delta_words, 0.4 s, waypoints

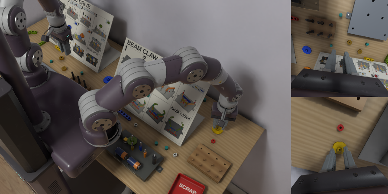R 316 990 651, 0 100 0, -98 0 20, 26. L -371 873 987, 0 100 0, -77 0 63, 23. Base. Camera 1029, 0 78 63, 100 0 0

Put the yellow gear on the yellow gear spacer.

R down 19 tipaway 0 L right 0 B500500500
